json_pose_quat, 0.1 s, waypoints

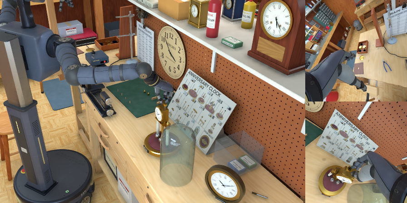R 61 -809 278, 2 -1 -100, 80 -59 2, 5, tips 16 35 125, 24 55 126, 7 56 125, -10 43 56, -22 41 51. L 540 176 456, 0 0 -100, -100 0 0, 96, tips 15 12 123, 21 -106 124, 4 -106 125, -13 -107 122, -28 -104 102. Base. Camera -1114 -1381 1111, 74 40 -54, 48 -88 0
{"right": {"position": [0.061, -0.809, 0.278], "rotation": [0.010, 0.893, 0.450, 0.007], "gripper": 0.005, "thumb": [0.016, 0.035, 0.125], "index": [0.024, 0.055, 0.126], "middle": [0.007, 0.056, 0.125], "ring": [-0.010, 0.043, 0.056], "little": [-0.022, 0.041, 0.051]}, "left": {"position": [0.540, 0.176, 0.456], "rotation": [0.000, 0.707, -0.707, 0.000], "gripper": 0.096, "thumb": [0.015, 0.012, 0.123], "index": [0.021, -0.106, 0.124], "middle": [0.004, -0.106, 0.125], "ring": [-0.013, -0.107, 0.122], "little": [-0.028, -0.104, 0.102]}, "base": [0.000, 0.000, 0.000]}

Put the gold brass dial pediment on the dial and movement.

{"right": {"position": [0.061, -0.809, 0.276], "rotation": [0.007, 0.890, 0.456, 0.007], "gripper": 0.000, "thumb": [0.019, 0.052, 0.120], "index": [0.022, 0.046, 0.122], "middle": [0.006, 0.050, 0.122], "ring": [-0.010, 0.043, 0.055], "little": [-0.021, 0.041, 0.051]}}
